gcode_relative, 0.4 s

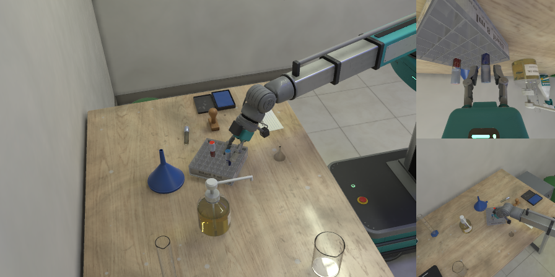R 887 324 72, 56 22 -80, -38 93 -1, 28. Camera 1092 1304 958, -11 -77 -63, -98 20 -6

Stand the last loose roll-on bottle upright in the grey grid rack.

G91 G1 X-10.5 Y-6.5 Z21.3 A4.6 B-8.3 C-0.9 S27.9
